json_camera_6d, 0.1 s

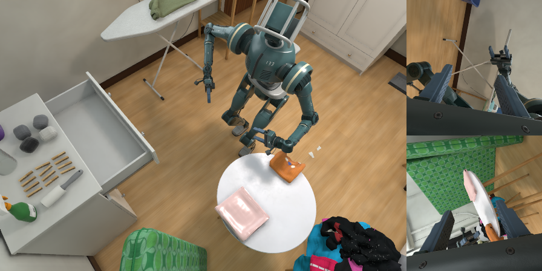R 39 -243 1580, 5 98 -19, 4 19 98, 65. L 323 -12 1446, -74 -36 57, -20 -69 -70, 65. Base. Camera 2134, 2 -47 -88
{"right": {"position": [0.039, -0.243, 1.580], "rotation": [-0.998, 0.055, 0.028, 0.038, 0.189, 0.981], "gripper": 0.065}, "left": {"position": [0.323, -0.012, 1.446], "rotation": [-0.639, 0.632, -0.438, -0.203, -0.688, -0.697], "gripper": 0.065}, "base": [0.000, 0.000, 0.000]}

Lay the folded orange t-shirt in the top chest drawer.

{"right": {"position": [0.039, -0.242, 1.580], "rotation": [-0.998, 0.055, 0.028, 0.038, 0.188, 0.981], "gripper": 0.065}, "left": {"position": [0.323, -0.012, 1.447], "rotation": [-0.640, 0.632, -0.437, -0.203, -0.688, -0.697], "gripper": 0.065}, "base": [-0.046, 0.017, 0.005]}
